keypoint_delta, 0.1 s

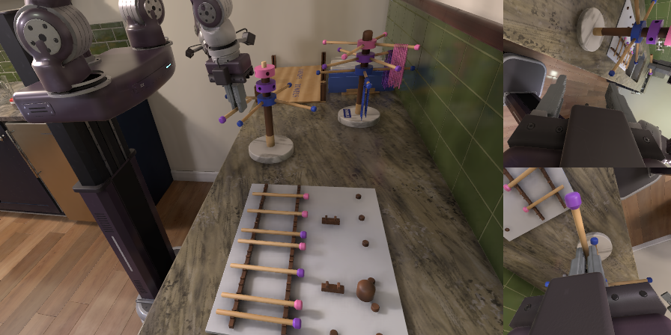R -61 272 672, 10 99 12, -89 3 46, 8. L -137 304 1034, 28 64 -71, 3 -75 -67, 66. Base. Camera 508, -6 57 82, 99 11 0

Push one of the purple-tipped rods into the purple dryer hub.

R499502544497500507514499505 L500500500 B500500500
